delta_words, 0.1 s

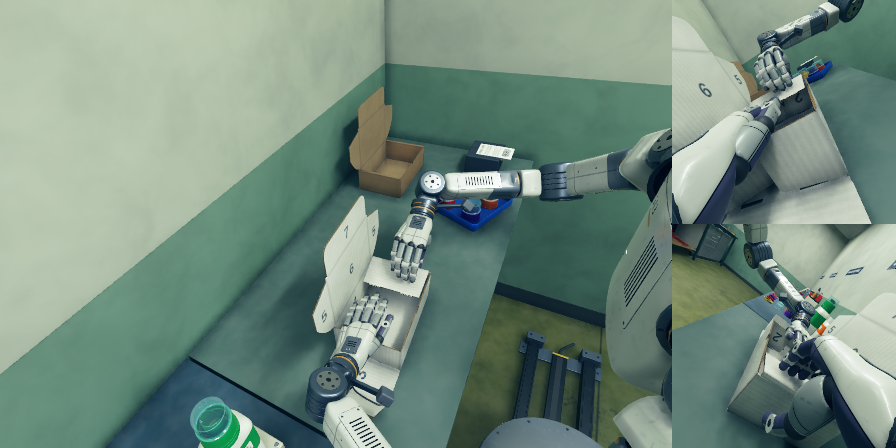R 129 709 642, -17 90 -40, -40 -44 -81, 57, tips 16 10 124, 21 82 126, 4 82 125, -13 84 121, -28 86 110. L 23 771 485, 33 84 43, -24 51 -82, 27, tips 50 -106 74, 26 -142 99, 4 -154 102, -18 -145 97, -39 -123 85. Base. Camera 1564, -6 64 76, 100 9 0

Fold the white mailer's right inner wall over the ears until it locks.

R left 5 down 5 near 9 tipaway 6 tipright 6t500500500i500500499m500499500r500500500l500501500 L right 4 down 9 near 2 tipaway 1 tipright 1 open 1t501500500i501498497m500500500r500500500l499500500 B500500500
